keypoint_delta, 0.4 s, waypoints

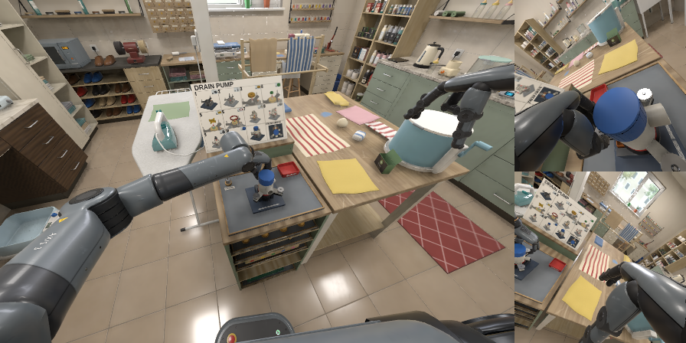R 391 201 337, 0 100 0, -11 0 99, 96, tips 17 -13 122, 29 106 123, 6 107 125, -13 40 67. L 17 520 488, 0 100 0, -76 0 -65, 15, tips 15 -31 123, 25 -62 124, 6 -63 124, -14 -43 57. Base. Head -6 46. Camera 618, 0 71 70, 100 0 0

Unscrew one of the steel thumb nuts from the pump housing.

R501499499t500500500r500500500 L501499499494500497502500504t500503500i500497500m500496500r500500500 B500500500 E499500
